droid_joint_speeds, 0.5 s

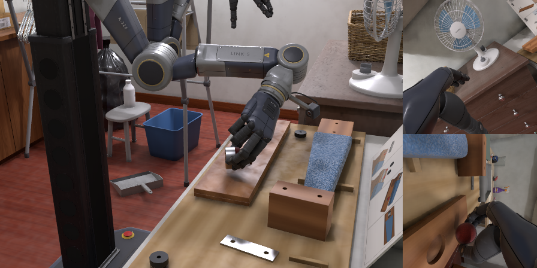R joints -16 38 6 51 -54 -115 53, 460 -257 68, -64 -25 -73, 37 -93 0, 38, tips 15 19 124, 24 72 126, 7 72 125, -10 40 61, -21 40 55. L joints 34 3 35 137 52 -103 -40, 323 357 243, 34 0 -94, -94 0 -34, 96, tips 15 12 123, 21 -106 124, 4 -106 125, -13 -107 122, -28 -104 102. Torso joints 640. Base. Camera 705 -1077 477, -33 86 -39, 93 36 -1

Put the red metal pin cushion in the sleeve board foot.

[-0.05, 0.00, 0.09, 0.05, -0.08, 0.00, -0.06, 0.76, 0.000, 0.000, 0.000, 0.000, 0.000, 0.000, 0.000, 0.000, 0.000, 0.000, 0.002, -0.005, -0.001, 0.003, -0.005, 0.00, 0.01, 0.00, 0.00, 0.00, -0.01, 0.00, 0.00, 0.000, 0.000, 0.000, 0.000, 0.000, 0.000, 0.000, 0.000, 0.000, 0.000, 0.000, 0.000, 0.000, 0.000, 0.000, -0.001, 0.000, 0.000, 0.000]
